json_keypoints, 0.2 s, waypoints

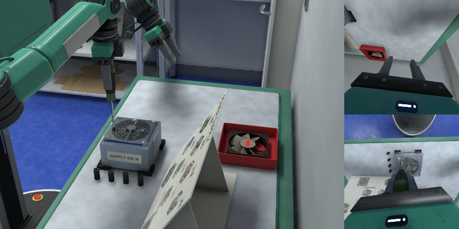R 467 -174 274, 1 1 -100, -16 99 0, 29. L 564 183 202, 57 -5 -82, 8 100 0, 50. Base. Camera 859 -1146 795, -19 84 -52, 98 22 0
{"right": {"points": [465.0, -174.6, 394.3, 470.6, -198.0, 274.2, 462.7, -149.8, 274.4]}, "left": {"points": [495.1, 188.9, 300.4, 566.3, 218.1, 201.9, 560.7, 148.0, 202.1]}, "base": [0.0, 0.0, 0.000]}

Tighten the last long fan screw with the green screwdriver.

{"right": {"points": [455.7, -184.9, 395.1, 462.0, -192.8, 275.1, 452.2, -175.3, 275.1]}, "left": {"points": [495.0, 189.1, 300.4, 566.2, 218.3, 201.9, 560.6, 148.2, 202.1]}, "base": [0.0, 0.1, 0.000]}
